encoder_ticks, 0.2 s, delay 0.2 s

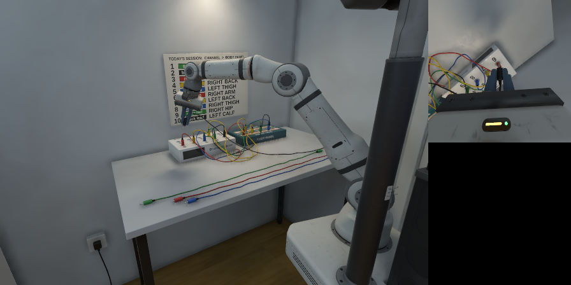R joints -43 33 58 0 69 61, 572 470 200, 26 23 -94, 27 92 30, 13. Torso joints 271. Base. Camera -399 573 427, 92 -22 -32, -24 -97 -4
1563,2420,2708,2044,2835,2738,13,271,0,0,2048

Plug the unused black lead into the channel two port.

1577,2457,2659,1934,2785,2599,0,271,0,0,2048
